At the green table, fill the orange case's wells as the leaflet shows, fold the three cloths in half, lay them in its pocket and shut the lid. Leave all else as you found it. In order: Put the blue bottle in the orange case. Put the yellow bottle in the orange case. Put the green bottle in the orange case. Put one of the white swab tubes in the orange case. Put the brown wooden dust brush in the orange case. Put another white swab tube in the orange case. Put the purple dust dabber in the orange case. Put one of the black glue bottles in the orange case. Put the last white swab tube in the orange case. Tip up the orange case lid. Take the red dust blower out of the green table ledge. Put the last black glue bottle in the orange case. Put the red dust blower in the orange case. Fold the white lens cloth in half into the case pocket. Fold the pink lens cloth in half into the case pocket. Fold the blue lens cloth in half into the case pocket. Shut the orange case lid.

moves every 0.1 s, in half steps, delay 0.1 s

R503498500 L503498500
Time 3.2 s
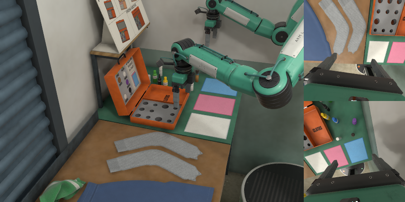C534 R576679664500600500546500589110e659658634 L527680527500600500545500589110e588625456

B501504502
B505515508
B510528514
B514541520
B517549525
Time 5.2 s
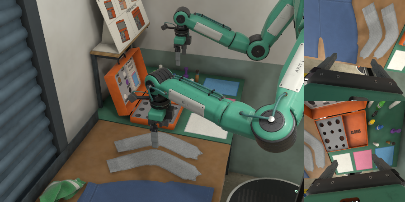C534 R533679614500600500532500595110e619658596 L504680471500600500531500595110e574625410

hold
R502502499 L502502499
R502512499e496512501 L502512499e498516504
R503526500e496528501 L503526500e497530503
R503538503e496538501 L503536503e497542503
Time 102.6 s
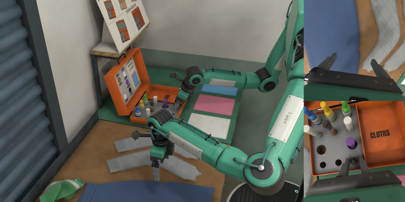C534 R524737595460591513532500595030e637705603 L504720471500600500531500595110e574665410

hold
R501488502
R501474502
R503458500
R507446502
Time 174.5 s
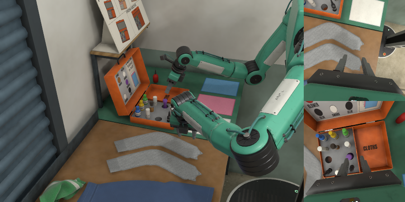C534 R516717606465593512532500595036e623697610 L530709504510594532595500469046e562638403

R500494587e497486552
R497496586
R493500585
R487502584
R484506584
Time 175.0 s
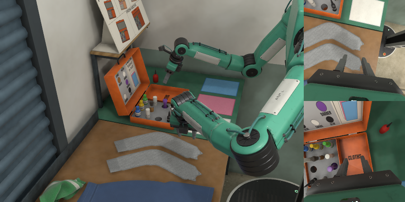C534 R514717630465593512532500595040e622694622 L530709504510594532595500469046e562638403

R484506584
R486508585
R483506585501500502503
R484506584
R486506583
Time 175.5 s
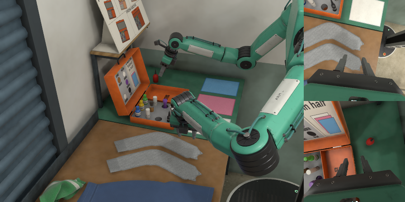C534 R508719653465593512532500595041e618688632 L530709504510594532595500469046e563638403

R484510581
R484518571
R484538553
R486552530
R492542512
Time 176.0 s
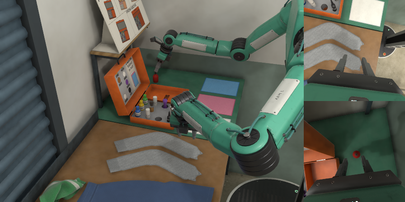C534 R502725673465593512532500595043e611680639 L530709504510594532595500469046e563638403

R497524503
R500518500
R500522500
R500524500
R500520500
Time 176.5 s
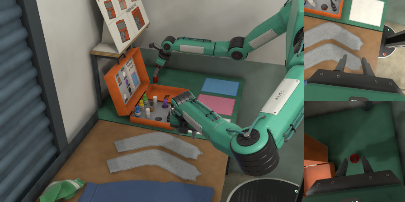C534 R501734675465593512532500595043e609678638 L530709504510594532595500469046e563638403

R501516502
R501510502
R503504500
hold
R503498500500500500496
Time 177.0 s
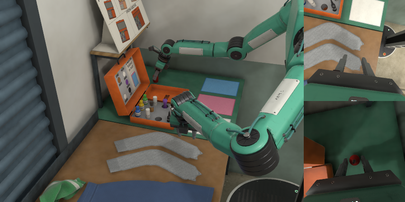C534 R500738675465593512532500595043e607678637 L530709504510594532595500469046e563638403

hold
R503498500500500500496
hold
R503498500498500501496
hold
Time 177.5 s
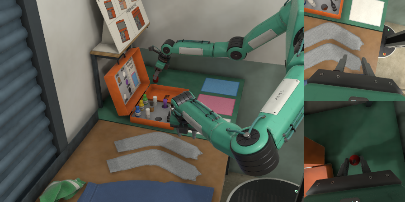C534 R500738675465593512532499595035e607678637 L530709504510594532595500469046e563638403

R503498500500500500496
hold
R503498500500500500496
hold
R503498500500500500496
hold
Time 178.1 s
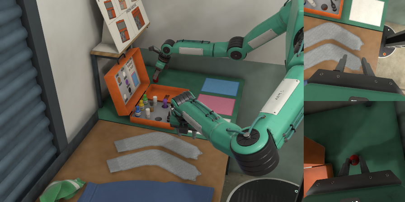C534 R500738675465593512532500595029e607678637 L530709504510594532595500469046e563638403

hold
R504480499500500500506
R507460496
R513444484
R519438466
R524440451
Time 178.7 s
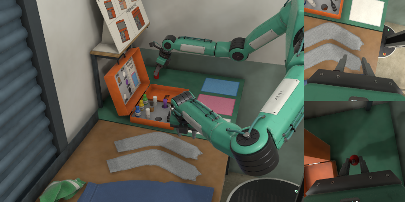C534 R502729673465593512532500595029e610679638 L530709504510594532595500469046e563638403

R525450440
R523462431
R519474424
R516482419
R514484417
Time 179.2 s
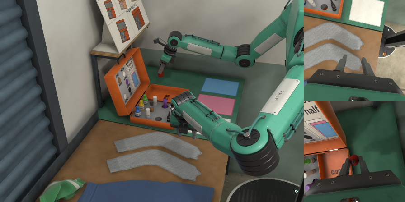C534 R508719654465593512532500595029e617687633 L530709504510594532595500469046e563638403

R513486416
R513486416
R513488416
R513486419
R513488416
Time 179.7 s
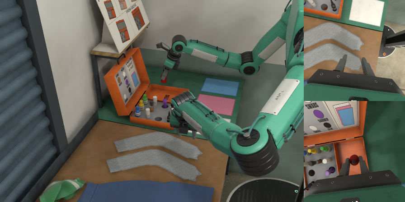C534 R512715631465593512532500595029e620692624 L530709504510594532595500469046e563638403

R509488417
R501492418
R494496419
R489498418
R485498416
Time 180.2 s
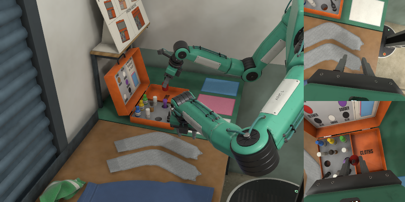C534 R512713606465593512532500595029e618695610 L530709504510594532595500469046e562638403

R483500418
R483500418
R480504420
R477508423
R478520430
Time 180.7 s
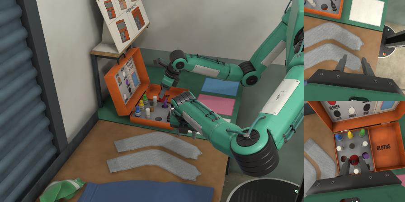C534 R507714585465593512532500595029e613694599 L530709504510594532595500469046e562638403

R482532442
R488544461
R495550478
R499544490
R500530497
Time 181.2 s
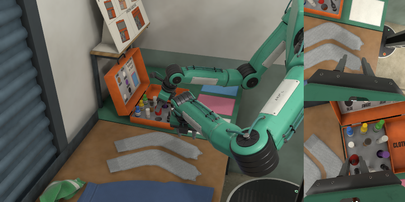C534 R503725573465593512532500595029e611692591 L530709504510594532595500469046e562638404

R503514500
hold
hold
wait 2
R503500503
R501504504
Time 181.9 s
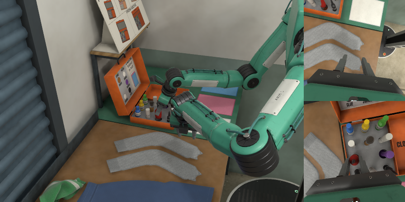C534 R503729573465593512532500595029e611693590 L530709504510594532595500469046e562638404

R503504503
R501502502
R503506500
R503508500
R503508500
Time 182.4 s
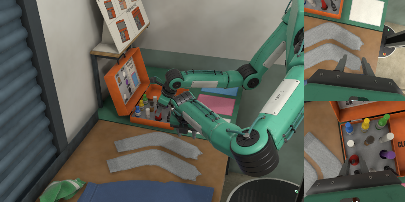C534 R503731573465593512532500595029e611693590 L530709504510594532595500469046e562638404

R501508502
R501510502
R504510502e498498507
R504508502
R501508502
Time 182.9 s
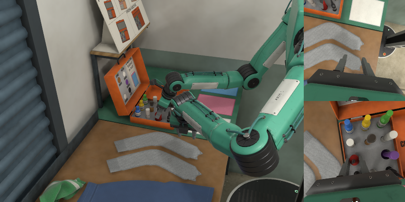C534 R503734573465593512532500595029e612693591 L530709504510594532595500469046e562638404

R501508502
R503506500
R503506500
R503506500
R503506500
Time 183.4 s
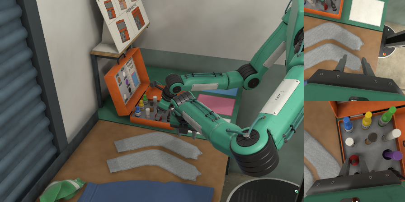C534 R502736573465593512532500595029e612693591 L530709504510594532595500469046e562638404

R504504502
R503498500
hold
R501498502
hold
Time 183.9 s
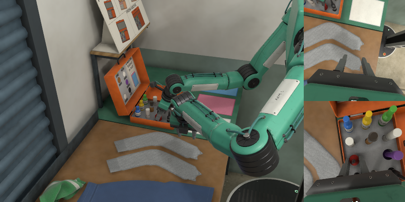C534 R503736573465593512532500595029e612693591 L530709504510594532595500469046e562638404

hold
hold
R501498502501500502510
R501498502501500502507
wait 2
R504492502
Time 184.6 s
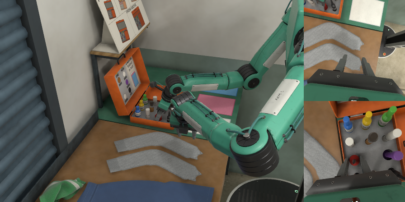C534 R502736573464593512532500595036e612693591 L530709504510594532595500469046e562638404

R504480502
R503464500
R503448500
R504440502
R508444504
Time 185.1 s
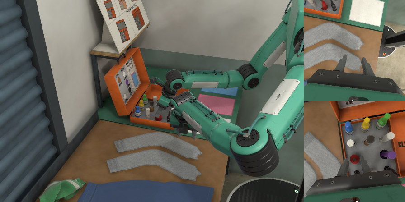C534 R503729573464593512532500595036e612693591 L530709504510594532595500469046e562638404

R509454505
R509466505
R507478505
R505490503
hold
